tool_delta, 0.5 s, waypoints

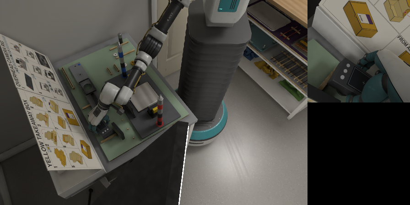R -276 1067 515, 0 100 0, -75 0 -66, 56, tips 15 11 125, 24 82 126, 6 81 125, -10 40 66, -21 39 59. Base. Camera 1948, -1 85 53, 100 1 0

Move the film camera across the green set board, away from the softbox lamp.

R500500500500500500480t503538491i498479496m499481495r500500497l500500497 B500500500
